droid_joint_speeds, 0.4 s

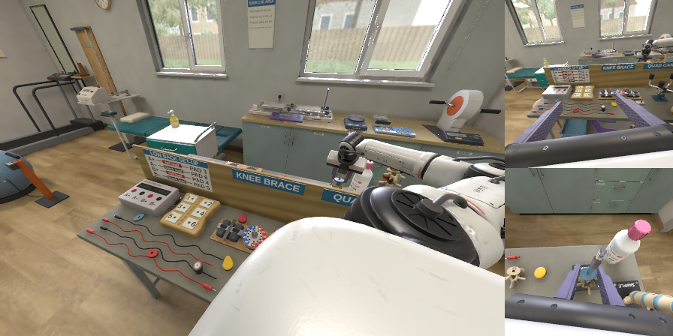R joints 99 130 -106 94 -124 67 64, 102 -805 131, -1 -50 -86, -100 1 0, 41. L joints 18 28 0 132 -95 81 -19, 403 70 322, 30 -89 -35, -94 -34 6, 128. Torso joints 390. Base. Head -58 34. Camera 116 -75 598, 44 -70 -56, -85 -53 0

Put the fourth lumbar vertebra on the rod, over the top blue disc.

[0.00, 0.00, 0.00, 0.01, 0.00, 0.00, 0.00, 0.58, 0.00, 0.00, 0.01, 0.00, 0.00, 0.00, 0.00, 0.00, 0.000, 0.000, 0.000, 0.000, 0.00, 0.00]
